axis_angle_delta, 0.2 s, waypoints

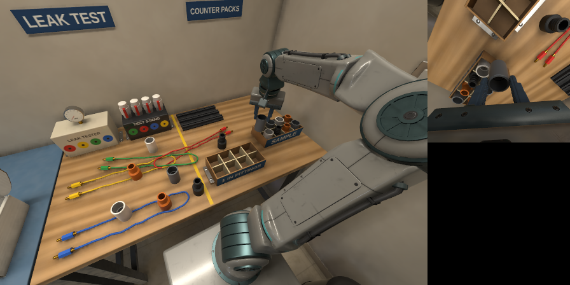R 386 -290 152, 12 -13 -98, 72 69 -1, 40. Base. Head -26 46. Camera -4 115 547, 63 -30 -72, -43 -90 0

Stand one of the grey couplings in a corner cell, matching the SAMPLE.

position: -4.4 3.5 -0.1; rotation: 0.93 0.34 0.12 0.4; gripper: 3.0
base: 0.0 0.0 0.0
head: -0.1 0.0
